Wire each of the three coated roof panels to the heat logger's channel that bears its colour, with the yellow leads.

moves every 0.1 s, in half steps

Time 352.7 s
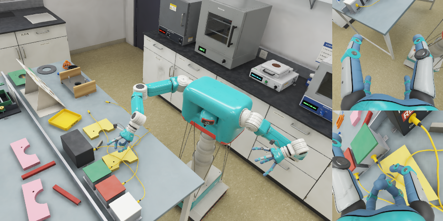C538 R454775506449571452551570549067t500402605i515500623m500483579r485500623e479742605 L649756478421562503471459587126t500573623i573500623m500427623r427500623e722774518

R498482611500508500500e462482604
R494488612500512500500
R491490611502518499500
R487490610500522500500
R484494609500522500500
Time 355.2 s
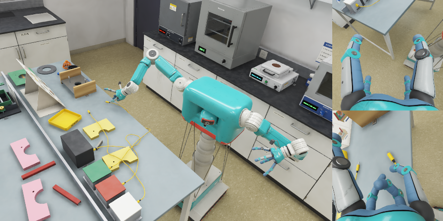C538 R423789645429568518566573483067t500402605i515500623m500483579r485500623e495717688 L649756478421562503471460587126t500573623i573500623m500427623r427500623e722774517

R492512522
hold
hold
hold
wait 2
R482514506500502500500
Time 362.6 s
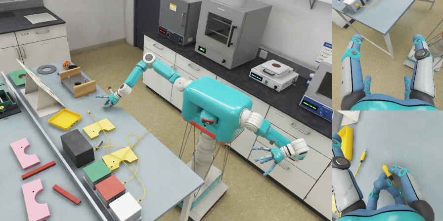C538 R410796632428569492569572508067t500402605i510500624m500483579r489500625e490724685 L649756478421562503471460587126t500573623i573500623m500427623r427500623e722774517

R495498461499468498500
R494496459500466500500
R493496455500466500500
R490496452499468498500
R484496447499472498500e481510476
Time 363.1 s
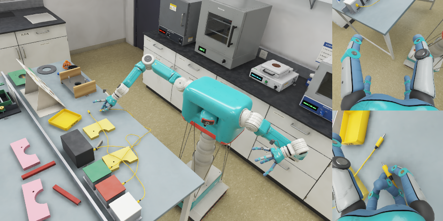C538 R408796620434569471564572527067t500402605i510500624m500483579r489500625e488726683 L649756478421562503471460587126t500573623i573500623m500427623r427500623e722774517

R477496442500476500500e477516470
R471494444500484500500
R470498452
R470494462
R475494474
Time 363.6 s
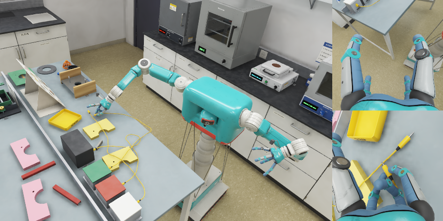C538 R400795607437570465561572533067t500402605i510500624m500483579r489500625e481731675 L649756478421562503471460587126t500573623i573500623m500427623r427500623e722774517

R486496488
hold
hold
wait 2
R483498495
R470500491
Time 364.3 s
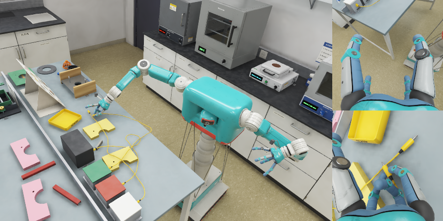C538 R398795606437569465561572533067t500402605i510500624m500483579r489500625e480733672 L650756478421562503471460587126t500573623i573500623m500427623r427500623e722774517

R469504486500502500500
R477506490500504500500
R488506497501508502500
R496506501501508502500
R501506502500506500500
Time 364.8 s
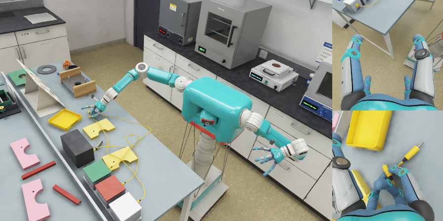C538 R393797604435569468562572531067t500402605i510500624m500483579r489500625e477736667 L649756478421562503471460587126t500573623i573500623m500427623r427500623e722774517

R501504502
hold
hold
hold
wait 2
Ri502500500r498500500
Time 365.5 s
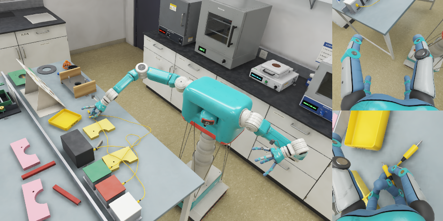C538 R393797604435570469563572530067t500402605i510500624m500483579r489500625e477737667 L649756478421562503471460587126t500573623i573500623m500427623r427500623e722774517

hold
Ri502500500r498500500
Ri502500500r498500500
Ri502500500r499500500
Ri502500500
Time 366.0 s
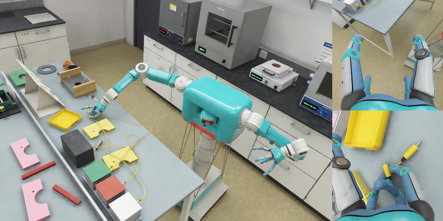C538 R393797604435570469563572530067t500402605i513500624m500483579r486500625e477737667 L649756478421562503471460587126t500573623i573500623m500427623r427500623e722774517

Ri502500500r499500500
Ri502500500r498500500
Ri502500500
Rr498500500
hold
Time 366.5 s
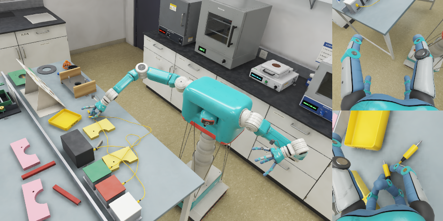C538 R393797604435570469563572530067t500402605i515500624m500483579r484500625e477737667 L649756478421562503471460587126t500573623i573500623m500427623r427500623e722774517

hold
R502494499i499500499r501500499
R502490499
R510490500502510496500r501500499
R518494501504518492500
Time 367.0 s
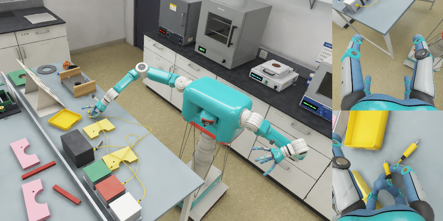C538 R393796604435571471564571529067t500402605i515500623m500483579r485500624e477736667 L649756478421562503471460587126t500573623i573500623m500427623r427500623e722774517

R516498500502514493500
R511502501
R504504502
R500506500
R500504500502500499500
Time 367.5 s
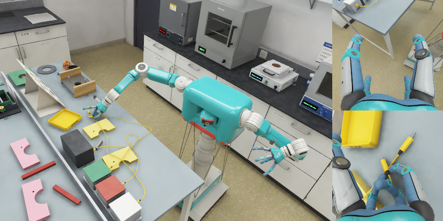C538 R396798604436573476568569525067t500402605i514500623m500483579r485500623e477736667 L649756478421562503471460587126t500573623i573500623m500427623r427500623e722774517

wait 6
R500496500
hold
hold
hold
hold
R500498500i491500499r510500499
hold
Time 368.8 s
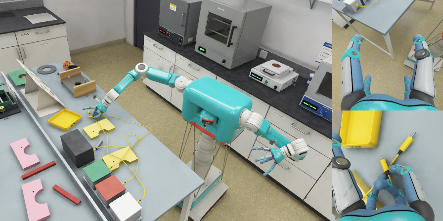C538 R396798604436573476569568526067t500402605i513500623m500483579r486500624e477736667 L649756478421562503471460587126t500573623i573500623m500427623r427500623e722774517

hold
Ri495500499
Ri492500497r507500497
Ri489500495r510500495
Ri487500493r512500492
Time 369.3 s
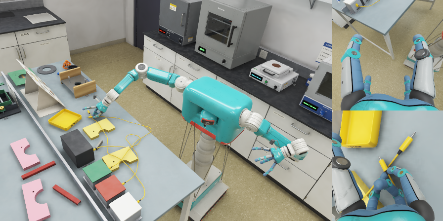C538 R396798604436573476569568526067t500402605i508500624m500483579r492500624e477736667 L649756478421562503471460587126t500573623i573500623m500427623r427500623e722774517

Ri485500491r513500492
Rr514500491
Ri485500491r516500490
hold
hold
R500494500
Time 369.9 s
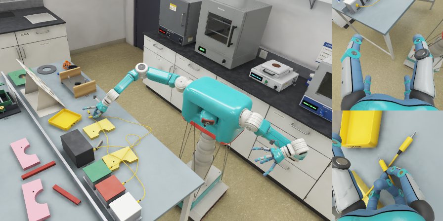C538 R396798604436573476569568526067t500402605i507500623m500483579r492500623e477736667 L649756478421562503471460587126t500573623i573500623m500427623r427500623e722774517

R500488500
R503474500
R506458498
R513442490500494500500
R520434477500490500500
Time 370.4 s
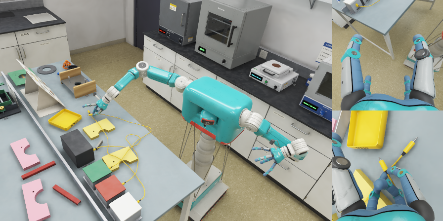C538 R396792603436573476569568526067t500402605i507500623m500483579r492500623e478733668 L649756478421562503471460587126t500573623i573500623m500427623r427500623e722774517

R532438457500486500500
R541450442500482500500
R547464433500480500500e496486485
R551476429500480500500
R554484430500480500500
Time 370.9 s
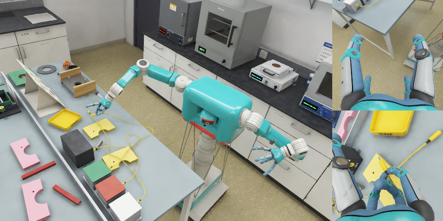C538 R408778587441573466563568537067t500402605i507500623m500483579r492500623e478729666 L649756478421562503471460587126t500573623i573500623m500427623r427500623e722774517

R554490430499478498500
R554494430499480498500
R555496431498482501500
R556496428498484501500
R553498428500486500500
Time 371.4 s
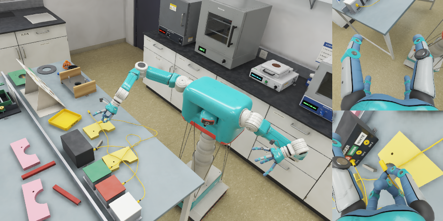C538 R421777570447573456556568547067t500402605i507500623m500483579r492500623e475731659 L649756478421562503471460587126t500573623i573500623m500427623r427500623e722774517

R552502426e486510447
R545504424e487508439
R526512423
R500524426
R469532438
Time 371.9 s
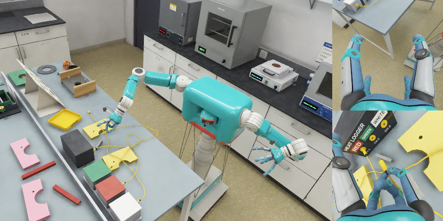C538 R430781547450573454554568550067t500402605i507500623m500483579r492500623e472735642 L649756478421562503471460587126t500573623i573500623m500427623r427500623e722774518

R446532451
R440528463
R448522470
R460516475
R472508481
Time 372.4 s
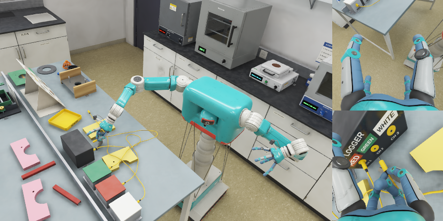C538 R417788537450573454554568550067t500402605i507500623m500483579r492500623e472742628 L649756478421562503471460587126t500573623i573500623m500427623r427500623e722774518

R487502490
hold
hold
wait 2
R493498498497500502500
R488498494494500505500
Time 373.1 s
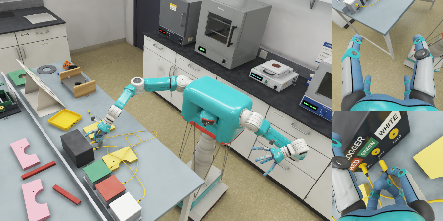C538 R415788535449573454554568549067t500402605i507500623m500483579r492500623e472743625 L649756478421562503471460587126t500573623i573500623m500427623r427500623e722774517

R487500490
R489498489
R494496492
hold
hold
R500498500
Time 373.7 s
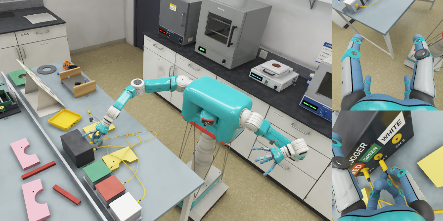C538 R412789533448571452552571548067t500402605i507500623m500483579r492500623e473744623 L649756478421562503471460587126t500573623i573500623m500427623r427500623e722774517

R498498497
R498496497
R498496497
hold
hold
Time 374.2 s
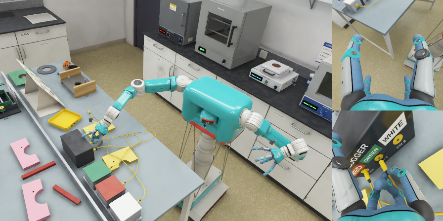C538 R411789532448571452552571548067t500402605i507500623m500483579r492500623e473744622 L649756478421562503471460587126t500573623i573500623m500427623r427500623e722774517

hold
hold
hold
R497498500
R496498498
R496498495
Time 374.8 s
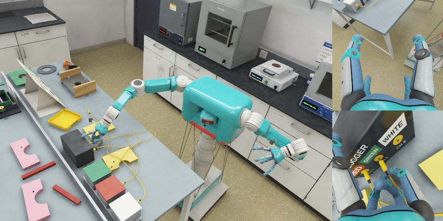C538 R411789532448571452552571548067t500402605i507500623m500483579r492500623e473744621 L649756478421562503471460587126t500573623i573500623m500427623r427500623e722774517

R493496495
R492496493
R492496493i497500498r503500499
R494498492i496500497r505500498
Ri493500495r507500497
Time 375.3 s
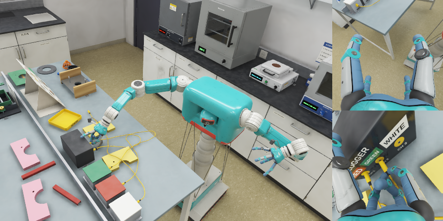C538 R410789531448571452552571548067t500402605i508500623m500483579r492500623e474745620 L650756478421562503471460587126t500573623i573500623m500427623r427500623e722774517

Ri491500494r510500496
Ri488500493r512500494
Ri486500492r514500493
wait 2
R496496495
R493496495
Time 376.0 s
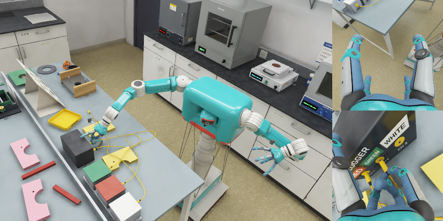C538 R410789531448571452552571548067t500402605i508500623m500483579r493500623e474745619 L650756478421562503471460587126t500573623i573500623m500427623r427500623e722774517

R492496493
R491498492
R490498490i496500499r502500498
R490496490i493500499
R489496489i491500498r502500499
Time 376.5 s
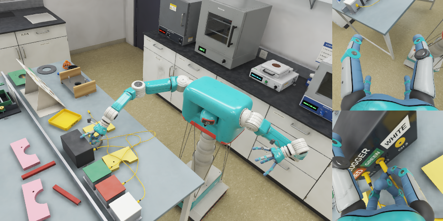C538 R409789531448571453552570548067t500402605i508500623m500483579r492500623e474745618 L650756479421562503471460587126t500573623i573500623m500427623r427500623e722774517

R487498487i490500497
Ri490500496
R488498484i492500497
R488498484
hold
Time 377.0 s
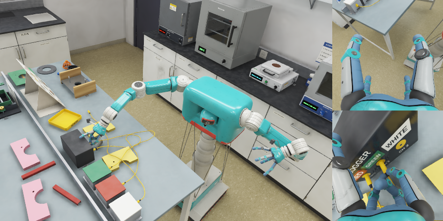C538 R408789530448571453553570548067t500402605i505500623m500483579r489500624e475745616 L650756479421562503471460587126t500573623i573500623m500427623r427500623e722774517

hold
hold
hold
R497500492
R500498497
R502498499
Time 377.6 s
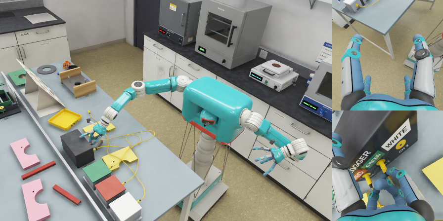C538 R409788530448571452552571548067t500402605i505500623m500483579r489500625e474745618 L650756478421562503471460587126t500573623i573500623m500427623r427500623e722774517

R504498499r505500498
R506498501r504500498
R507498502
Rr503500499
Rr502500499
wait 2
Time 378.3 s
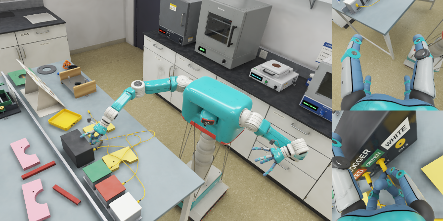C538 R409788531448571452552571548067t500402605i505500624m500483579r489500625e474745619 L649756478421562503471460587126t500573623i573500623m500427623r427500623e722774517

hold
Ri508500501r497500500
Rr496500500
Ri508500500r495500500
R500498503i508500500r498500500
R500498503i505500499
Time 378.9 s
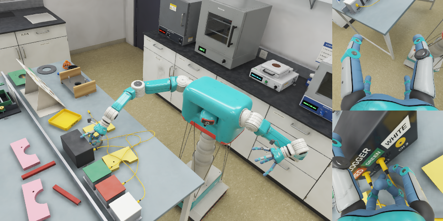C538 R410789531448571452552571548067t500402605i514500624m500483579r485500625e474745619 L649756478421562503471460587126t500573623i573500623m500427623r427500623e722774517

Ri502500499r501500499
hold
Rr500500499
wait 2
R507476509
R514456522
R523442543
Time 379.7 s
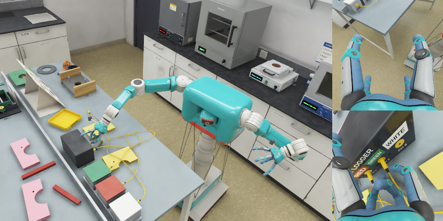C538 R411784533448571452552571548067t500402605i515500623m500483579r485500623e473742623 L649756478421562503471460587126t500573623i573500623m500427623r427500623e722774517

R528442562500502500500
R524452573500514500500e494460576
R518466575500524500500
R510478568500532500500
R504486563500534500500
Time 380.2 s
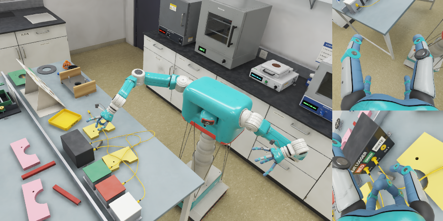C538 R416774551441570461559571539067t500402605i515500623m500483579r485500623e472734641 L649756478421562503471460587126t500573623i573500623m500427623r427500623e722774517

R500490558501536502500
R498492555501536502500
R494494551500536500500
R494496548500536500500
R491496547500536500500
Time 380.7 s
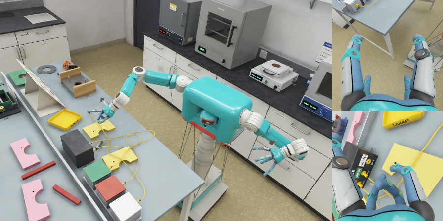C538 R415773566431570482568571517067t500402605i515500623m500483579r485500623e472732645 L649756478421562503471460587126t500573623i573500623m500427623r427500623e722774517

R490498546500536500500
R489500544502536499500
R491502543503534500500
R488500543501534502500
R488502543501536502500
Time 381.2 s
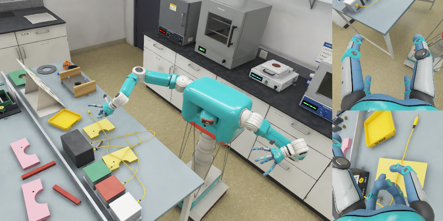C538 R412774578429570505570571495067t500402605i515500623m500483579r485500623e472732645 L649756478421562503471460587126t500573623i573500623m500427623r427500623e722774517

R485504542500536500500e500498490
R485506542500536500500
R484504541500536500500
R484508541501534502500
R482510542501534502500
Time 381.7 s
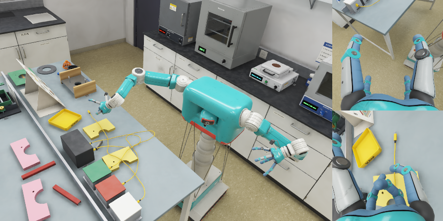C538 R408776590434570528564571472067t500402605i515500623m500483579r485500623e472733642 L649756478421562503471460587126t500573623i573500623m500427623r427500623e722774517

R482512542500536500500
R481514543500536500500
R479516544501536502500
R477520546501534502500
R476524547500534500500
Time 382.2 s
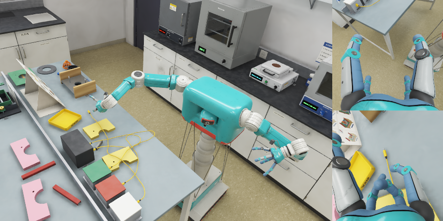C538 R403780602447570548551572453067t500402605i515500623m500483579r485500623e471737637 L649756478421562503471460587126t500573623i573500623m500427623r427500623e722774517

R473528547500534500500
R471532548500532500500
R475530543501522502500
R480524533501512502500
R489512519
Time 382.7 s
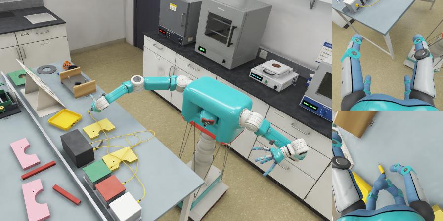C538 R397788614460569560539572442067t500402605i515500623m500483579r485500623e472743631 L649756478421562503471460587126t500573623i573500623m500427623r427500623e722774517

hold
hold
hold
B504500500
B515500500
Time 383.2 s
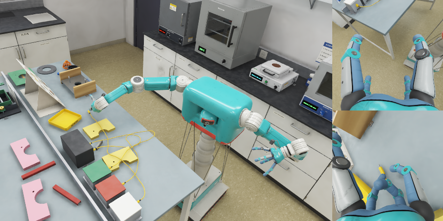C538 R396789614459569559538572442067t500402605i515500623m500483579r485500623e471743630 L649756478421562503471460587126t500573623i573500623m500427623r427500623e722774517

B525500500
B525500500
B515500500
hold
hold
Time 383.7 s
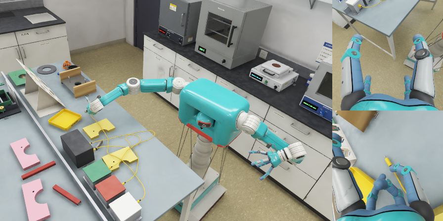C538 R390789608460569560538572442067t500402605i515500623m500483579r485500623e465743624 L643756472421562503471460587126t500573623i573500623m500427623r427500623e716774511

hold
hold
hold
hold
R491516515500504500500
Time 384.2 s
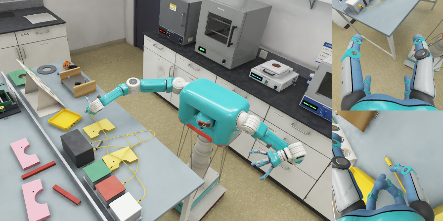C538 R389789608460569560538572442067t500402605i515500623m500483579r485500623e465743623 L643756471421562503471460587126t500573623i573500623m500427623r427500623e716774510

R480534526500506500500
R481538525500506500500
R488528517500504500500
R496514508
R498504504
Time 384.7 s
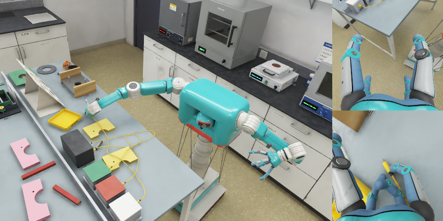C538 R386797612462569561536572441067t500402605i515500623m500483579r485500623e466748619 L643756471421562503471460587126t500573623i573500623m500427623r427500623e716774510

hold
hold
hold
R501498507
R498500514
R497504512
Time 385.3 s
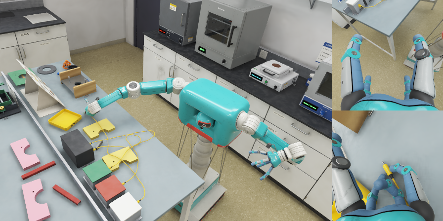C538 R385798614462569561536572441067t500402605i515500623m500483579r485500623e466749620 L643756471421562503471460587126t500573623i573500623m500427623r427500623e716774510

R498506507
R500506503
R500502503
R500502503
hold
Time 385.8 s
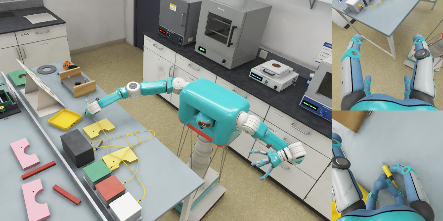C538 R385798615462569561536572441067t500402605i515500623m500483579r486500623e466749620 L643756471421562503471460587126t500573623i573500623m500427623r427500623e716774510

Rr499500500
hold
hold
R501498502
R501496502
hold
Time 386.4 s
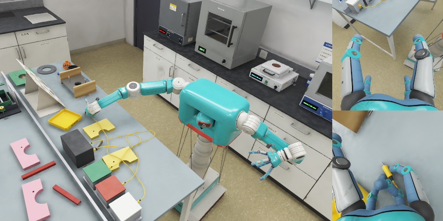C538 R385798615462569561536572441067t500402605i515500623m500483579r485500623e466749620 L643756471421562503471460587126t500573623i573500623m500427623r427500623e716774510

hold
hold
hold
Ri498500500r502500500
hold
hold
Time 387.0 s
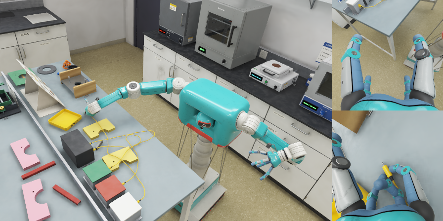C538 R385798615462569561536572441067t500402605i514500623m500483579r486500623e466749620 L643756471421562503471460587126t500573623i573500623m500427623r427500623e716774510

Ri498500500r502500500
Ri498500500r502500500
Ri498500500r502500500
Ri498500500r502500500
Ri498500500r502500500
Ri498500500r502500500
Rr502500500
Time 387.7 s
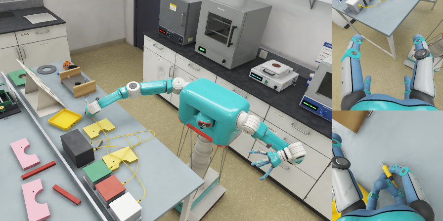C538 R385798615462569561536572441067t500402605i511500624m500483579r489500624e466749620 L643756471421562503471460587126t500573623i573500623m500427623r427500623e716774510

Ri498500500
Rr502500500
hold
R501494502i497500500
R500490503i497500499r502500500
R498486501
R502482499
